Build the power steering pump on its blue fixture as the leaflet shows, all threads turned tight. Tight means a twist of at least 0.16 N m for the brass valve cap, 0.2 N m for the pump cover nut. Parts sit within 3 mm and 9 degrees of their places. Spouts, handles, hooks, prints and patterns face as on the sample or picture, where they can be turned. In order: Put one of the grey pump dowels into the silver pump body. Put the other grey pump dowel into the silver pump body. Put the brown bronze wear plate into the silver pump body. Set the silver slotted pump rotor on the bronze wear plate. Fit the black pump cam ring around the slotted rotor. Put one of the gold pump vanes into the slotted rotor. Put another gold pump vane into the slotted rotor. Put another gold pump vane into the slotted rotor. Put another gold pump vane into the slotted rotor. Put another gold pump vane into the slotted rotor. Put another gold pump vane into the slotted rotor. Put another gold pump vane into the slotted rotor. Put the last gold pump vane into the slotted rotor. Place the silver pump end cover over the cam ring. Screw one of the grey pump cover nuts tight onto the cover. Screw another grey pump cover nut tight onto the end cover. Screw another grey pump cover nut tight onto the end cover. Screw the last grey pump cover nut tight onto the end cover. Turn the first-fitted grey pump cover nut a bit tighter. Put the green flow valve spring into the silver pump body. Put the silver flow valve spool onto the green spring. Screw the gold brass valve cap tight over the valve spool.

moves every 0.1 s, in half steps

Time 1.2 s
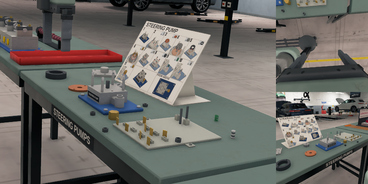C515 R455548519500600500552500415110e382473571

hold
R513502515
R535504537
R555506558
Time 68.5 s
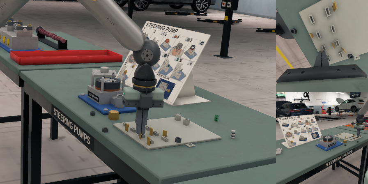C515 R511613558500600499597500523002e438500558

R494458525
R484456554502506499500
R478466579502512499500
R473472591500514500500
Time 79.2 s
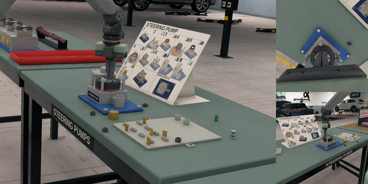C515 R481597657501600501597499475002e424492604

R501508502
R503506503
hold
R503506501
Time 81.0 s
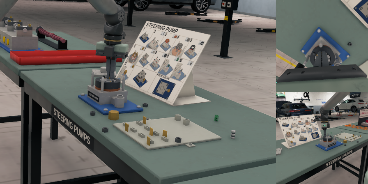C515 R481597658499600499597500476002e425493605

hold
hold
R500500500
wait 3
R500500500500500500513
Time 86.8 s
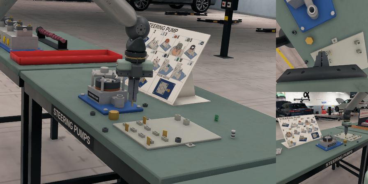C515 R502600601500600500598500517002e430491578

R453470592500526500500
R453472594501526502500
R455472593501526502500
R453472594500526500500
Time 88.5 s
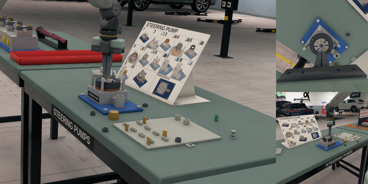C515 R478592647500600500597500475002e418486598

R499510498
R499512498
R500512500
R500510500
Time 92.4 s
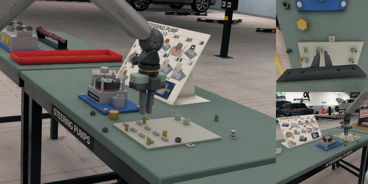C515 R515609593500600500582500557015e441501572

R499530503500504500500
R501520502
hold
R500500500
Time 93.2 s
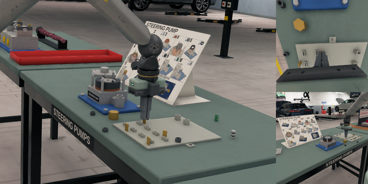C515 R514613593500600500583500555002e443503572

hold
hold
R490482514500496500500
R479464532500490500500
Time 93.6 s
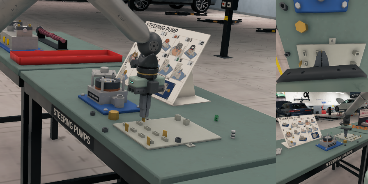C515 R513610595500600500582499557002e442502572

R463458554498482501500
R453464573498474501500
R448464583500470500500
R447462581500470500500
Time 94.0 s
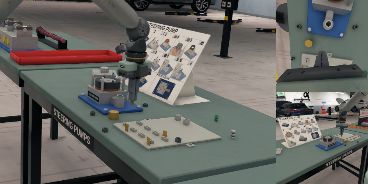C515 R502602611500600500569500573002e435495577

R447464581501470502500
R448464583501470502500
R448464583500470500500
R447462581500470500500
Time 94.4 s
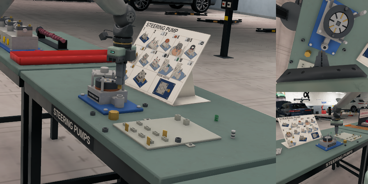C515 R492595627500600500553500585002e428490583

R447462581500470500500
R448466583501470502500
R447474581501472502500
R453488573500476500500
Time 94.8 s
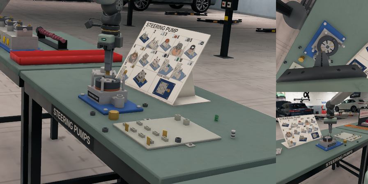C515 R478587648500600500529500596002e423487588

R466514551500486500500
R482536529
R494528513
hold
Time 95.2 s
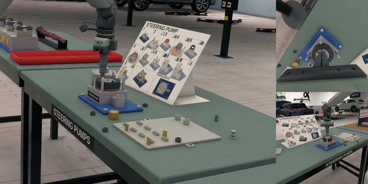C515 R474592654500600500526500597002e425489592

hold
hold
R500502500
R500504500502500499500
R500508500
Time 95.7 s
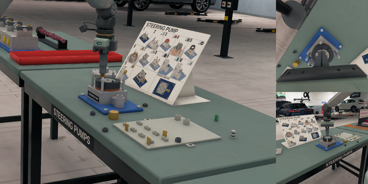C515 R474592653500600500526500597002e425489592

R500510500
R500510500
R500510500
R500510500
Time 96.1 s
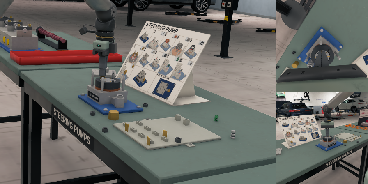C515 R474594653500600501526499597002e426489593

R500510500
R500510500
R500510500
R500508500
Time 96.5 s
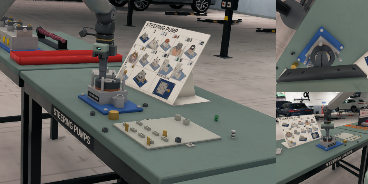C515 R474596653500600501526499597002e427490593

R500504500
R500502500
hold
hold
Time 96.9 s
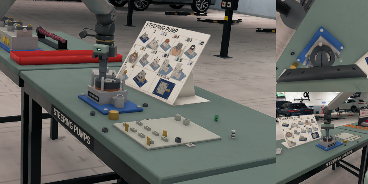C515 R475597653500600501526499597002e427490593

R500500500500500500513
hold
hold
hold
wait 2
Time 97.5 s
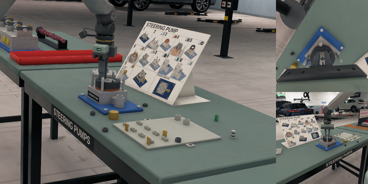C515 R475597653500600501526499597015e427490593

R502476493
R504452482
R513452456500506500500
R523468429498512501500
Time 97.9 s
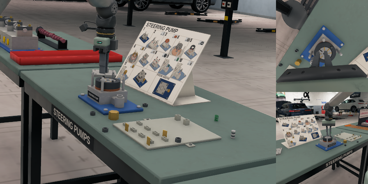C515 R476590649500600500527499596015e423487589

R529490410498518501500
R529510404500524500500
R531522403500526500500
R531526403500526500500
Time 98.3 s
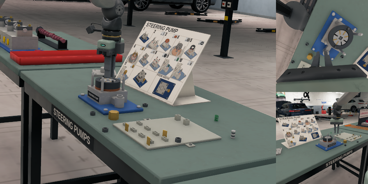C515 R483591628500600500543500590015e420485582

R531528403500526500500
R531526403500524500500
R532526405500524500500
R530528401500526500500
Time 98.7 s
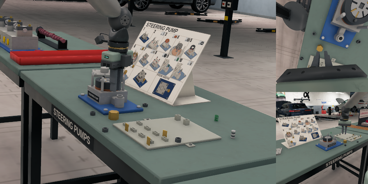C515 R490597606500600500560500580015e423486575

R531526403500526500500
R529526404498524501500
R531526403498524501500
R530528408500524500500
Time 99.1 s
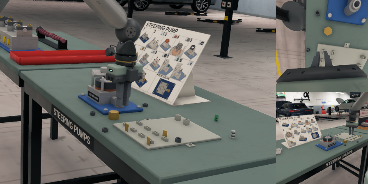C515 R497603584499600500574500567015e427489567

R522532427499522498500
R515534451499516498500
R509522476500508500500
R504506492
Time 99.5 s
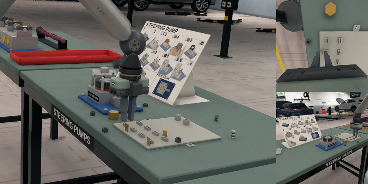C515 R501609572500600500582500557015e431493563

hold
hold
R500516500500502500500
R498530501500504500500
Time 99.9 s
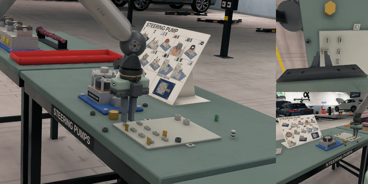C515 R501610572500600500583500556015e432494563

R498522501
hold
hold
R500500500500502500486
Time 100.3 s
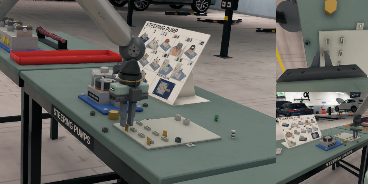C515 R501613572500600500583500556015e433495563

hold
hold
hold
hold
hold
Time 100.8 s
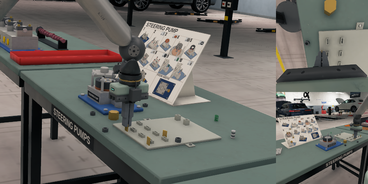C515 R501613572500600500584500555002e433495563

R497478511500498500500
R495456529500496500500
R490452558500488500500
R484462585500478500500
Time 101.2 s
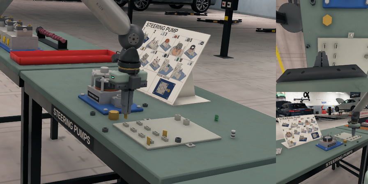C515 R499605582500600500580500561002e429491566

R482468597500472500500
R481470601500470500500
R481474601500472500500
R479474602500472500500
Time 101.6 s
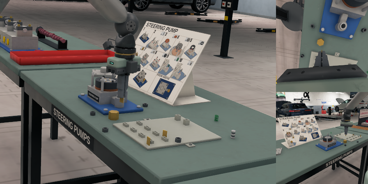C515 R494598605500600500564500577002e426488574

R481472601500472500500
R481474601500472500500
R481474601500472500500
R481472601500472500500
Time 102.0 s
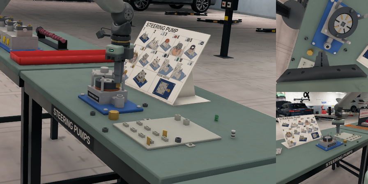C515 R490592627500600500546500589002e425488581

R480474599501472502500
R480476597501474502500
R484480583500478500500e513512525
R489490567502482499500
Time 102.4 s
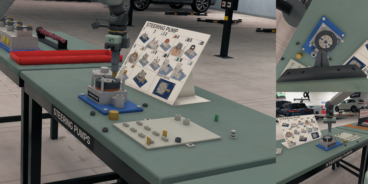C515 R485587647500600500528500596002e427490588

R496514537502490499500
R496534514
R499526503
R500508500500500500500
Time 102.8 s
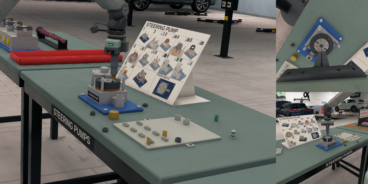C515 R485592651500600500525500597002e430492591

hold
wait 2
R502504499
R502508499
R502510499
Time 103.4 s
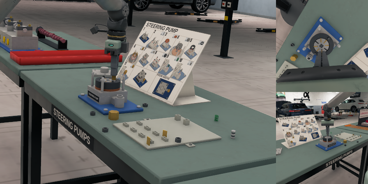C515 R485593651500600500525500597002e431493591

R500510500
R500510500
R500510500
R500510500
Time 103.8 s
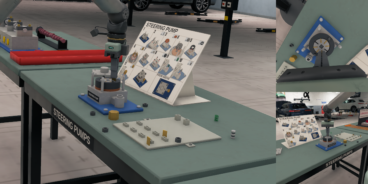C515 R485595651500600500525500597002e432494591

R500510500
R500510500
R500510500
hold
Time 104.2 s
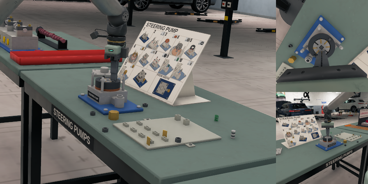C515 R485597651500600500525500597002e432494592

hold
hold
R500500500500500500513
hold
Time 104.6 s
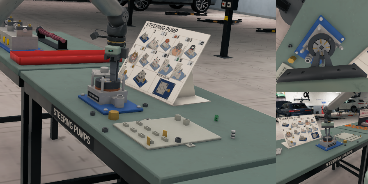C515 R485597651500600500525500597015e432494592

hold
hold
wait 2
R503482491
R507466477500502500500
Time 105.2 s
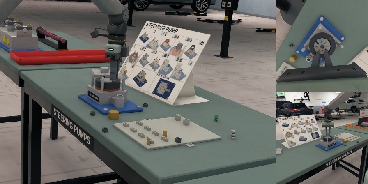C515 R486595649500600500525500597015e432494591

R516474446500510500500
R524492420500518500500
R529504404500522500500
R528510402500524500500
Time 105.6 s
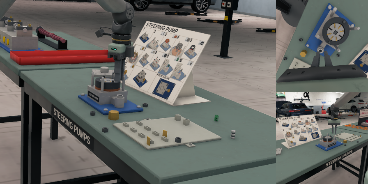C515 R491593631500600500539500592015e429490584

R528512402500524500500
R528510402500524500500
R528510402500524500500
R529512404500522500500
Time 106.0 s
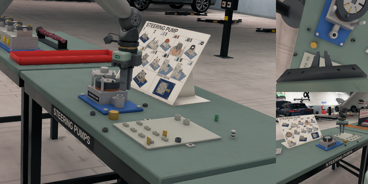C515 R498596609500600500555500583015e428490576

R530512401500522500500
R530510401500524500500
R529510404498524501500
R529510404498522501500
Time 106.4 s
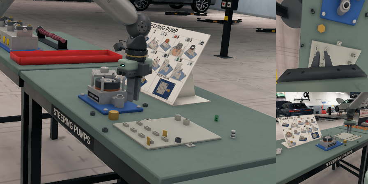C515 R505598587500600500569500572015e430491568

R528512402500522500500
R530512401499524498500
R529512404499524498500
R529510404500522500500
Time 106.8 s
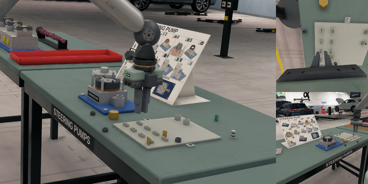C515 R511601565500600500581500558015e433495560

R528514402500524500500
R529520410500524500500
R520532434500518500500
R512540460498514501500
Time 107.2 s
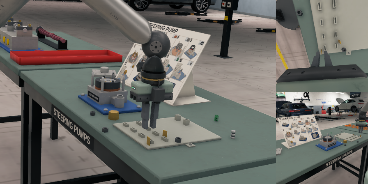C515 R517607548500600501589500545015e438502553

R504528482497508499500
R501508497499502498500
hold
hold
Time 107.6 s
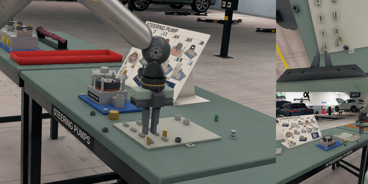C515 R517609547500600500590500543015e439503552

R500518500500496500500
R500532500500492500500
R501524502500494500500
hold
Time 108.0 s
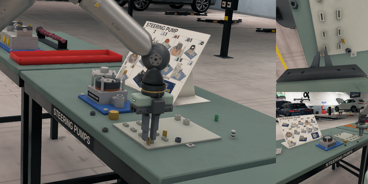C515 R517613547500600500589500546015e441505551

hold
R500500500500500500486
hold
hold
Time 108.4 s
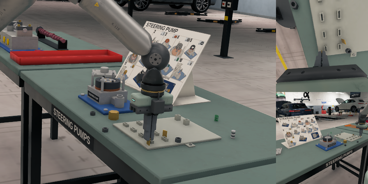C515 R517613547500600500589500546002e441505551

hold
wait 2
R497478511
R492456528500506500500
R483456556500520500500
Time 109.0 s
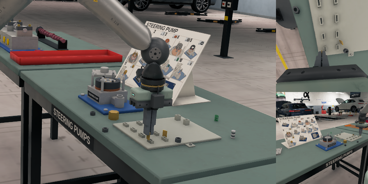C515 R517610549500600500589500545002e439502553

R477470577500532500500
R475478589500536500500
R473480589501538502500
R475482590501538502500
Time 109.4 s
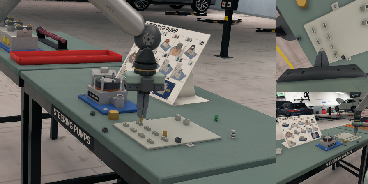C515 R510603569500600500598500519002e434495564

R475484590500538500500
R473482591500538500500
R473482591500538500500
R473484589500538500500
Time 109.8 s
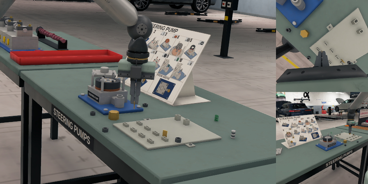C515 R504599589500600500599500490002e430491576

R473482591501538502500
R475482590501538502500
R475482590500538500500
R473482591500538500500
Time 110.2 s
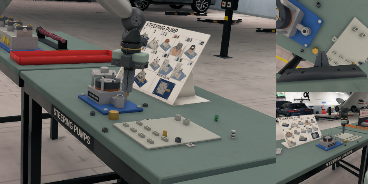C515 R498595609500600500592500461002e425488586

R473482589500538500500
R475484590500538500500
R473482591500538500500
R473482591501538502500
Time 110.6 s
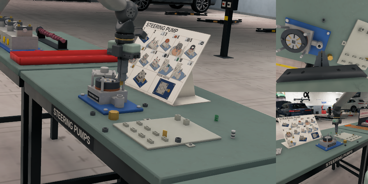C515 R492591630500600499577500436002e422487595

R475484590502538499500
R475488589502538499500
R475492584500536500500
R482512565500524500500
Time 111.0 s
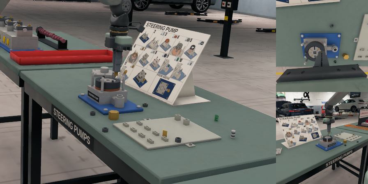C515 R486588649500600500555500416002e419489604

R489528542500510500500
R495522516
hold
R500500500
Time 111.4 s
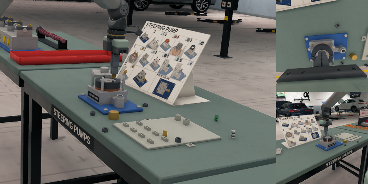C515 R485592655500600500551500414002e420491608

hold
hold
R499504498500502500500
R499508498
R500510500
